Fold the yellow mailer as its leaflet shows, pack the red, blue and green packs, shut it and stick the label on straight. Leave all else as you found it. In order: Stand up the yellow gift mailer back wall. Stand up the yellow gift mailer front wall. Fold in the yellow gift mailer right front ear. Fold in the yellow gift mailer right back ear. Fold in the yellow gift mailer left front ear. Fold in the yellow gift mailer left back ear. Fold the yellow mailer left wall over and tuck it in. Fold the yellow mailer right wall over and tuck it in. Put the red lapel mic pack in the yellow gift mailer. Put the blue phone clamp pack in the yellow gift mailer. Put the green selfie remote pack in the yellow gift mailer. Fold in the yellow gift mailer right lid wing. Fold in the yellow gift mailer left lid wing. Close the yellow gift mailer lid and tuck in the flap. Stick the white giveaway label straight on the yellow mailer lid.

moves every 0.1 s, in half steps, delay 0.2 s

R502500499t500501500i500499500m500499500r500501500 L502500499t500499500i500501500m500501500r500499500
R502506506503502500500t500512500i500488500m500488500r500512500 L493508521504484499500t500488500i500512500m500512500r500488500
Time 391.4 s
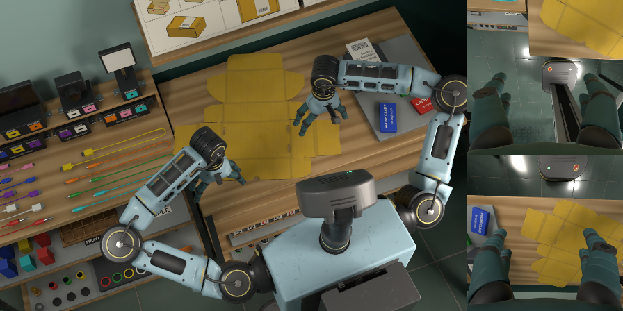C562 R532870467500600500407500463112t519434631i519566631m481566631r481434631e606814446 L460872420500600500593500538112t519566631i519434631m481434631r481566631e411829363

R504516518506506501500 L481520556511460494500
R507526528508508501500t500511500i500489500m500489500r500511500 L468532586517440492500t500489500i500511500m500511500r500489500
R509532534510510503500t500511499i500490499m500490499r500510499 L462538601520430490500t500489500i500511500m500511500r500489500
R508532537510510503500t500511500i500489500m500489500r500510500 L460540605523426490500t500489500i500511500m500511500r500489500
R509532534510510503500t500511500i500489500m500489500r500511500 L463538605523426490500t500489500i500511500m500511500r500489500
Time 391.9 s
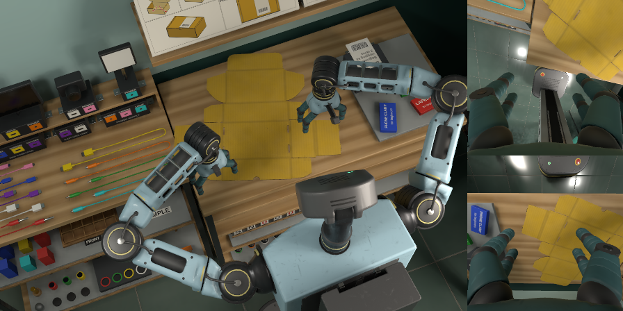C562 R533873471500600503406501466090t519447631i519554632m481554632r481447632e606815447 L457876431503600506581494558091t519553631i519446631m481446631r481554631e411831365

R508530532510510503500t500512500i500489500m500489500r500511500 L462540604523426490500t500489500i500511500m500511500r500489500e510510533
R508530532510510503500t500510500i500489500m500489500r500511500 L463538605523426490500t500490500i500511500m500511500r500489500
R509530534510510503500t500505500i500496500m500496500r500504500 L464538600521426488500t500496500i500506500m500506500r500493500
R509532534511512501500t500502500i500495500m500495500r500504500 L466534593519426485500t500484497i500525495m500525495r500475495
R507532535511510501500t500503499i500496499m500496499r500504499 L470530582517428479500t500494499i500508499m500508499r500493499
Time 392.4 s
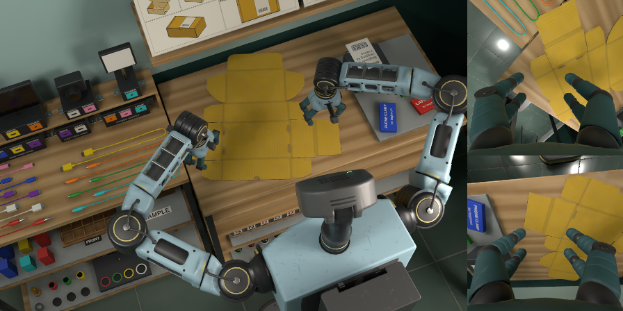C562 R534880479498600510404501473058t519465631i519538631m481538631r481462631e607817448 L449884454503597522537478590058t519536631i519462632m481462632r481538632e413834372

R506532533511510501500t500509498i500487498m500487498r500513498 L473526572515428473500t500485496i500523494m500523494r500477494
R508532532510510503500t500504499i500495499m500495499r500505499 L475524565514430469500t500507501i500491501m500491501r500509501
R508530532510510503500t500498500i500501500m500501500r500499500 L477524561512430467500
R509530534510510503500t500495501 L477522561512430467500
R507530535511510501500 L479524560511430469500i500493501m500493501r500507501
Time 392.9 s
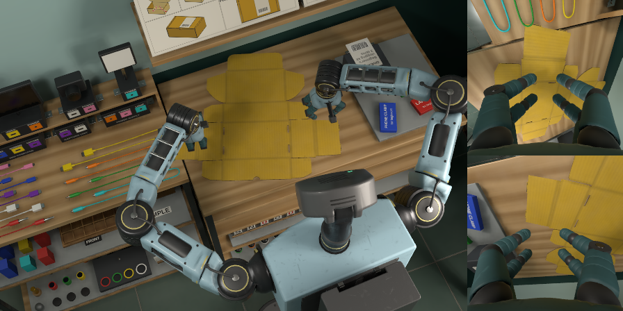C562 R536887487498598517402502481043t519471630i519529630m481529630r481470630e607820449 L442891472505594534481468593035t519527630i519476629m481476629r481524629e416838379

R507532535511510501500 L477522561511430469500
R506530533510510503500 L478522563511430469500
R508532532510510503500 L478522563512430467500e523516533
R508530532510510503500 L480522562512430467500
R508530532511510501500 L479524560511430466500
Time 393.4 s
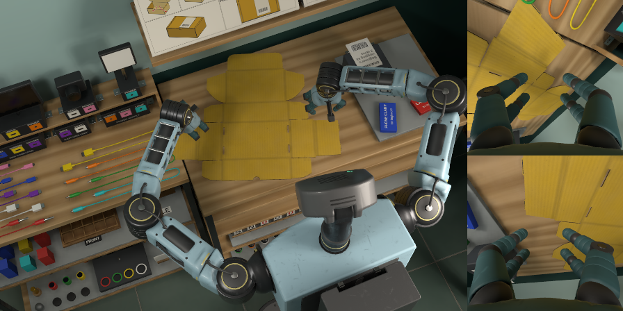C562 R537894495499597524401501489051t519466631i519534631m481534631r481466631e606823450 L437896486507590544430473567052t519534631i519466631m481466631r481534631e420843386

R508532532511512501500 L479522560510430467500
R507532535511512501500e492522509 L477522561510430467500
R507532535510510503500e493528511 L478522563511430469500
R505524526508508504500e496524508 L484518548510444474500
L493510526506466485500
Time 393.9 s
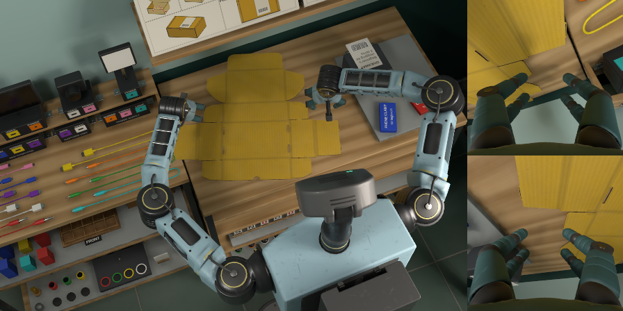C562 R539902503500595532400501498051t519466631i519534631m481534631r481466631e604826452 L432901500504585552402492520052t519534631i519466631m481466631r481534631e426847394

R504502502503502500500 L498502507503486495500
hold
R500498497
hold
hold
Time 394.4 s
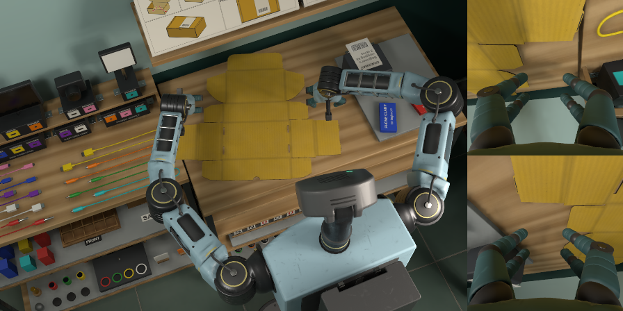C562 R539904506500594534400500500051t519466631i519534631m481534631r481466631e604829453 L431903505500583556400500500052t519534631i519466631m481466631r481534631e431849398

hold
L502496496
hold
R500498497
hold
R500498497
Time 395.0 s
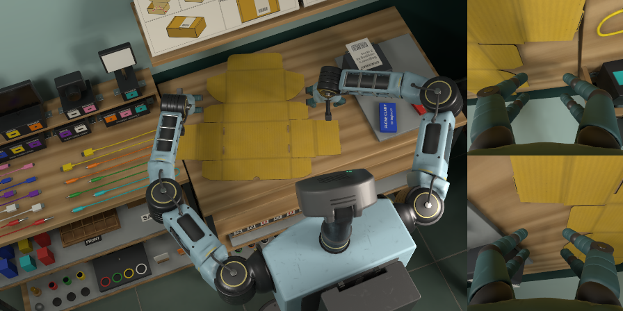C562 R539904506500594534400500500051t519466631i519534631m481534631r481466631e604829453 L431903505500583556400500500052t519534631i519466631m481466631r481534631e431849398

hold
R500502497t500505500i500495500m500495500r500505500 L502504496t500493500i500507500m500507500r500493500
R501522494e499520506 L502522493t500488500i500512500m500512500r500488500
R501540492t500505500e499534508 L501540492t500488500i500512500m500512500r500488500
R501550492t500503500i500495500m500495500r500505500e499536508 L501550492t500488500i500512500m500512500r500488500
R499546493t500511497i500483496m500483496r500517496 L502546493t500488500i500512500m500512500r500488500
R499536496t500504499i500494499m500494499r500506499 L503536495t500494500i500506500m500506500r500494500
R499526496t500498501i500503501m500503501r500498501 L503524495t500491497i500515495m500515495r500485495
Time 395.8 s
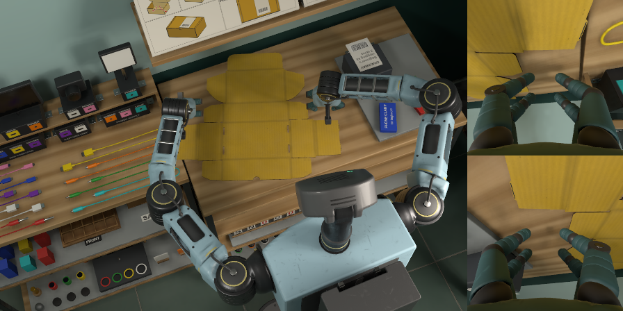C562 R539910505500594534400500500041t519472631i519529631m481529631r481471631e604833454 L431909505500583556400500500027t519521631i519478631m481478631r481522631e431851398

R500518497i500508502m500508502 L502518496t500496500i500505500m500505500r500495500
R501514494e500518503 L502514493t500490496i500515494m500515494r500485494
R500508484e508522501 L501508482t500482491i500525485m500525485r500475485
R503504475 L502502470t500497499i500505498m500505498r500495498
R506504475500498500500 L504500466498498501500t500499500i500503499m500504499r500496499
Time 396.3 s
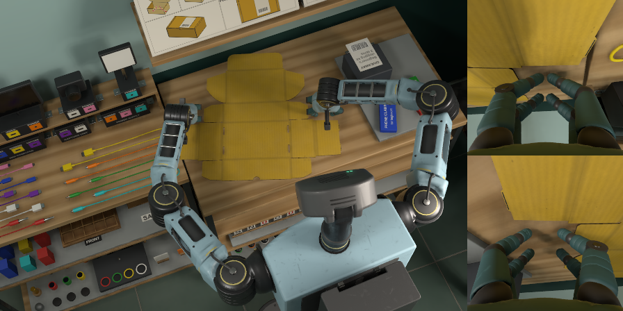C562 R539916505500594534400500500038t519473631i519526631m481527631r481473631e603836455 L431915504500583556400500500001t519509630i519492629m481492629r481508629e431854398

R509504483500496500500 L510500467497496500500t500505502i500495502m500496502r500504502
R513504487500492500500i500501500 L514500463494492499500t500503501i500498501m500499501r500501501
R519504488500490500500 L518502455492490499500t500504502i500494503m500495502r500505502
R522504485500488500500 L522502444489488499500t500501501i500498501m500500501r500500501
R524504481500486500500t501497500 L526502436488488497500t500497499i500504499m500506498r500494498
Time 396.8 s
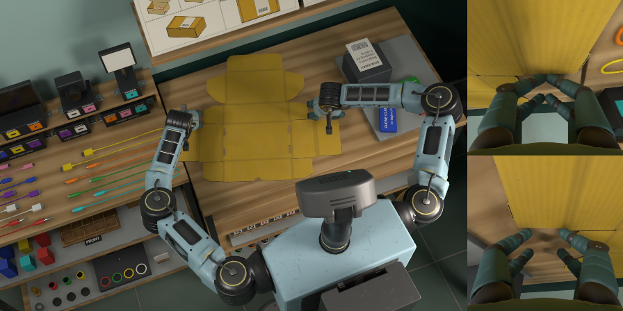C562 R540916501499594535400500498039t518473631i519528631m481527631r481473631e607838454 L432915498499584555400500498000t518509629i519493629m481492629r481508629e426852393

R522504480500486500500 L527504431486486498500t501492496i500511495m500513494r500487494
R521504481500486500500 L526504429486486498500t501493497i500509496m500510495r500490495
R518504481500486500500i500498501 L524502427486486498500t500497499i500505498m500506497r500494497e480482475
R518504481499486498500 L524502427488486497500t500498500i500502499m500504498r500496498e481484476
R515504478499484498500t500497501 L524502427488486497500t500499500i500502500m500503499r500497499e482486474
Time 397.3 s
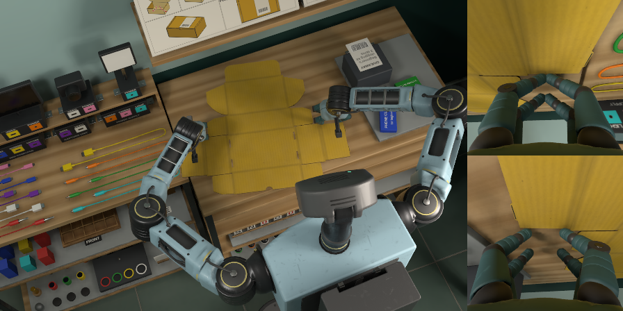C562 R544916498496594534401500489040t519473631i519529631m481528631r481473631e613838452 L437916486495587548401500489000t518507629i519495628m481494629r481506629e420849387

R514506476499484498500t500498501 L523502429488486497500t500499500i500501500m500502499r500498499e483490475
R511506476500484500500i500497500e508498494 L522502427488486497500t500500501i500500501m500501500r500499500e486490476
R511506476500486500500e520512490 L520502426488484497500i500499500m500501500r500499500
R509506475500486500500t500500501e520518490 L520502426488486497500t501504502i500495502m500496502r500504502
R507506474499486498500t500501500e518520491 L519504427490486497500
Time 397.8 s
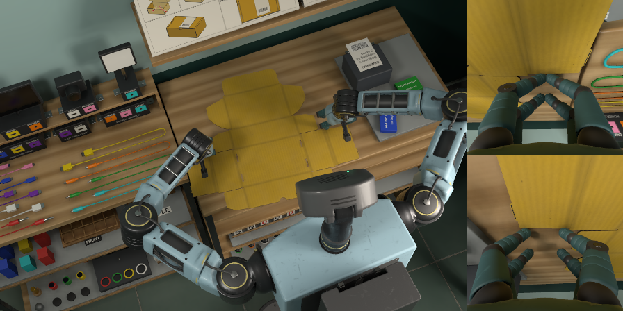C562 R547916494492594533403500477041t519471631i519528632m481528631r481473631e618837449 L442916469491592539403500477000t518508630i519494629m481493629r481507629e416845380

R508506471499488498500e518516491 L518504435493490498500t501505501
R508506471500492500500e514510492 L514504446497492500500t501504501i500497501
R508506471i500501500 L512504460i500497501m500499500
R509506475 L509504473i500497501
Ri500502500 L505504483
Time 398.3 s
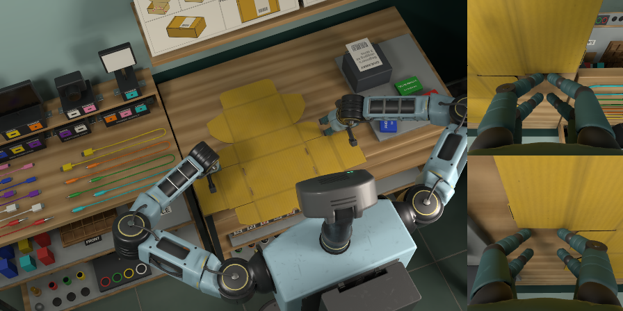C562 R548916489489594533405500469038t518472631i519526631m481528631r481473631e623840446 L445916455489594533405500469004t518511631i519491631m481490631r481510631e413844373

Li500497501
Rt501499500i500503500 Lt500501501
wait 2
R502502496i500503501 L502502499
R502492496i500504501e498490501 L502492499e501492502
R500476497e498474501 L502478499e501476502
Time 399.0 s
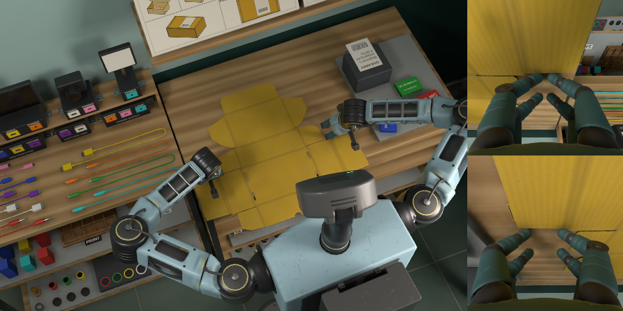C562 R549916486489594533405500468038t518472631i519526630m481528631r481473631e624841445 L447916451489594533405500468006t518511631i519489631m481489631r481510631e412844372

R500462497e497460502 L500462500e501462502
R500458497t500501500i500499500e497458502 L500458497t500499500i500501500e501458502
R500470497e497470502 L500468497e501470502
hold
L500496500
